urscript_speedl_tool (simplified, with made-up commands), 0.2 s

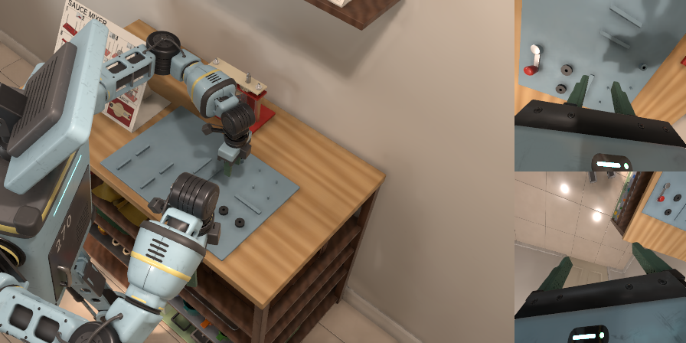R -70 1052 635, 0 100 0, 15 -1 99, 110. L -8 1329 1111, -6 100 4, 48 0 88, 42. Base. Camera 1450, 4 77 63, 100 -5 0

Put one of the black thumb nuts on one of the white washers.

right: speedl(in_tool([0.000, 0.000, 0.000, 0.00, 0.00, 0.00]), a=5)
right: rq_move(0)
left: speedl(in_tool([-0.046, -0.167, 0.083, 0.02, -0.10, -0.68]), a=5)
left: rq_move(157)
set_base([0.000, 0.000, 0.00])
